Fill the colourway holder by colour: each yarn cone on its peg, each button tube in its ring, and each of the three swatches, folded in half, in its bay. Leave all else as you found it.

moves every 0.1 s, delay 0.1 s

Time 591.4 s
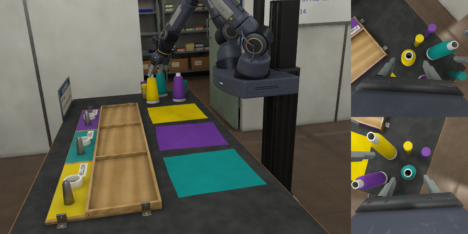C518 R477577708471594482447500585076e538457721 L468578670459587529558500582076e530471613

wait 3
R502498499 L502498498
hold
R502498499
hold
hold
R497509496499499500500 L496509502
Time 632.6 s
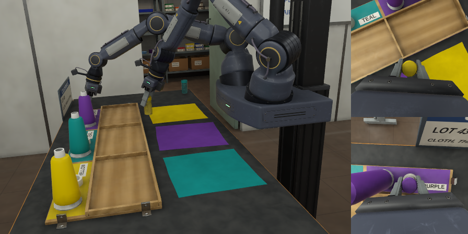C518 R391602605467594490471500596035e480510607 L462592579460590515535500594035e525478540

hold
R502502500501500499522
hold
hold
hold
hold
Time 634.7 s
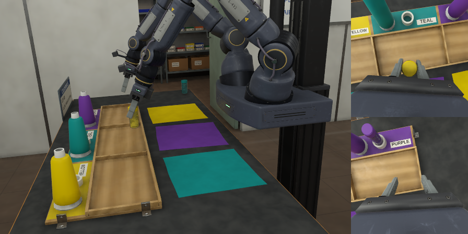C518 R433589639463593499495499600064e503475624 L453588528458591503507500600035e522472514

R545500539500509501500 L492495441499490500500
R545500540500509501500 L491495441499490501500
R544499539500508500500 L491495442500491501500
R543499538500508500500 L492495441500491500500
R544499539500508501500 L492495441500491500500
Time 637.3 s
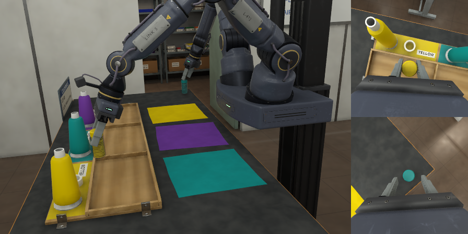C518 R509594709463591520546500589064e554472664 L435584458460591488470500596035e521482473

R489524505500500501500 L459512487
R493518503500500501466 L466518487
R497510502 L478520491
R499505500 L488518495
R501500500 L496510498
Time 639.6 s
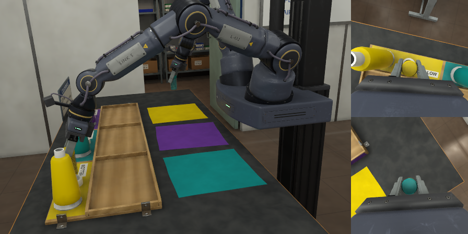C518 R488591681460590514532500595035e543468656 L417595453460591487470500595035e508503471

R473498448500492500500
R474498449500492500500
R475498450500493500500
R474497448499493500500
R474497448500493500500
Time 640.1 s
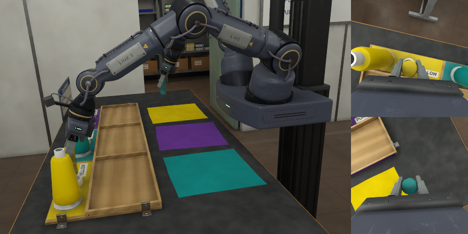C518 R475591657458590509521499598035e530466646 L417595453460591487470500595035e508503471

R474497448500492501500e474499468
R473497447500492501500e475500465
R474497448500492500500e476500459
R474497448500492500500e476501451
R474497449500492501500
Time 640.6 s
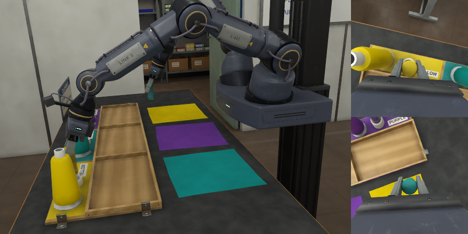C518 R461590631458590504508500600035e517465628 L417594453460591487470500595035e508503471

R475498449500493501500
R475498448500493500500
R474497448500493500500
R474497448500492500500
R475497450500492501500
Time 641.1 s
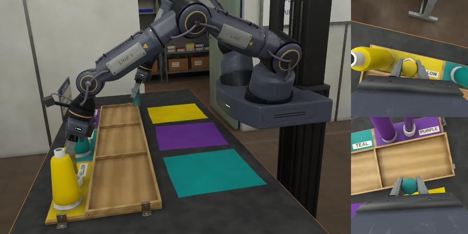C518 R445589602458591498493500600035e509468598 L417595453460591487470500595035e508503471

R474497449500492501500
R475498450500493500500
R475498449499493500500
R475498449499493501500
R474497450500493501500
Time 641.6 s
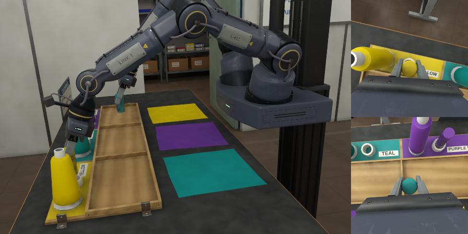C518 R431588576458591492480499598035e508477572 L417595453460591487470500595035e508503471

R474497449500492500500e498529467
R475498450500492500500
R475498450499493500500
R475498451499493501500
R475498453500493501500
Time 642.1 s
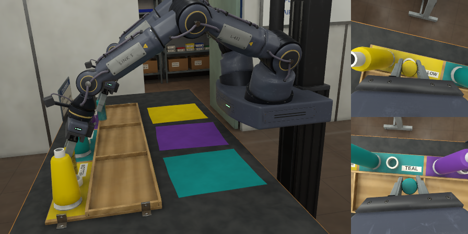C518 R417588549460591486467500595035e506491557 L417595453460591487470500595035e508503471

R476504455500493501500
R478510461499494500500
R484515477
R491516489
R497511498
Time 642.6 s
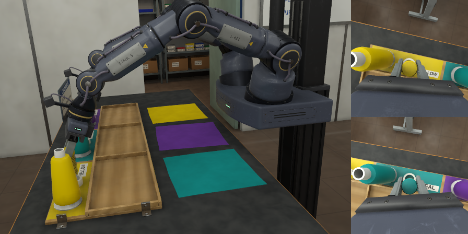C518 R406591530462591482458500591035e499509554 L417595453460591487470500595035e508503471

R499503501500500501500
hold
R501499501
hold
hold
hold
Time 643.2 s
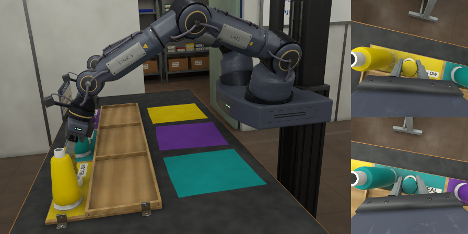C518 R404595528461590482458500591035e498512554 L417595453460591487470500595035e508503471

hold
R501498503 L501498503
hold
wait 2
R501508501 L501507502
R501516501500500499500e497516499 L501515503500501500500
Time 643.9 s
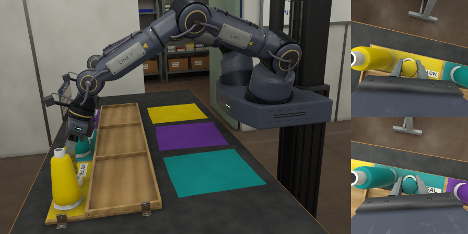C518 R404594529461590482458500591035e498511554 L417594453460591487470500595035e508502472

R501520501 L501519502
R500516501 L500516502
R501509501 L501511503500500501500
R501503502
hold
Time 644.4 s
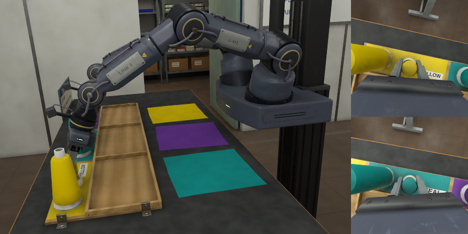C518 R404602528462591482458500591035e497517553 L417602453460591487470500596035e507507472

hold
R501500501500500500522 L501499502501500500522
hold
hold
hold
hold
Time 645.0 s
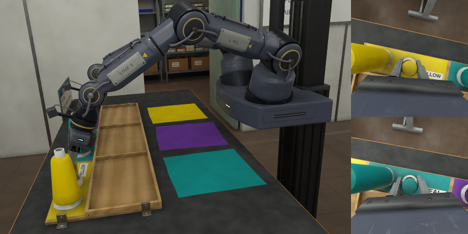C518 R404603528462591482458500591048e497517553 L417602453459590487470500596035e507507472

hold
L501499502500500500500
L501499501
R503495502 L503493502
R506488504 L508483503
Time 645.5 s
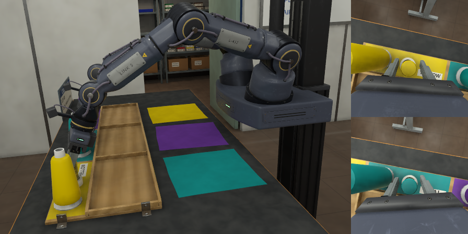C518 R404603528462591482458500591057e497517553 L417602454459591487470500596057e507507472

R510479505 L516472507500502500483
R514472508 L524466511499504499500
R520473510501497499483 L529472517498509497500
R528480513502493499500 L531487523498514496500
R534490516503490498500 L532500526498518495500
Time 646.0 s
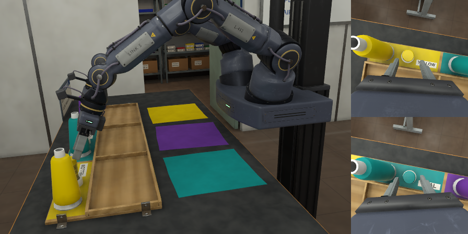C518 R408594531462591482458500591057e502505553 L424591457460591488474501597057e514492472

R538499517504487497500e513473505 L533505526497518495500
R539504517505486497500 L533505527497519495500
R539505517505486497500 L533504527497519495500
R539505517505486497500 L534505526497519495500
R539505518505485497500 L533505527497519495500
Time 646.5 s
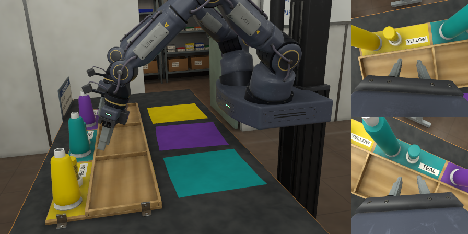C518 R428592539470593481438496578040e509489556 L442592471465594496510507599040e521483471

R539505517505486497500 L532505527498519495500
R539505518505486497500 L533505526498519495500
R538506517505486497500e507486509 L533505525497519495500
R539506518505485497500e506487509 L534505527497519495500
R538505517505486497500e506488509 L533504526497519495500
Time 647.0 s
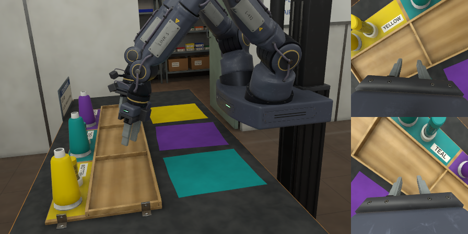C518 R446594546478596482421493561040e512479563 L458595482472596502540510591040e525478472

R539505518505486497500e506488510 L533504525497519495500
R538505518505486497500e505490509 L533505525497518495500
R539505518505486497500e505490508 L534505526497519495500
R538505517505486497500e505491507 L534505526497519495500
R538505517505486497500e505492507 L533505525497519495500
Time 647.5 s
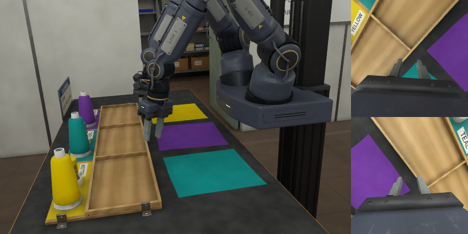C518 R468598555488598487407493536040e516473568 L477598496482598504571510569040e526475475

R538505517504486497500e505493507 L533505525497518495500
R539505518504486497500 L533504525498519495500
R538505518505486497500 L533504525498519495500
R538505517505486497500 L533505524497519495500e494500512
R535505517505487498500 L532505523497518495500
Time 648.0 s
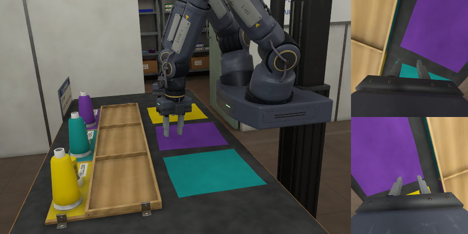C518 R486600563495600492401496514040e518469571 L492600508491600504590506544040e525473481

R533504516504488498500 L531504523497517496500
R527503512503490498500 L527503520498514496500
R520503509502493498500 L521503516498512497500
R512502506502496499500 L513502509499507498500
hold
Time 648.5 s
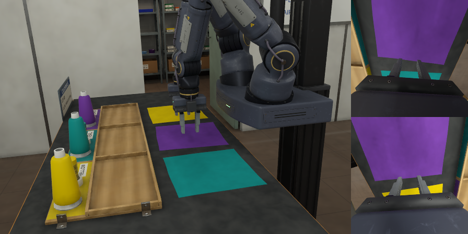C518 R502603570500600499400500491040e520468572 L508603519500600500599500514040e522473490

hold
hold
R501499500
hold
hold
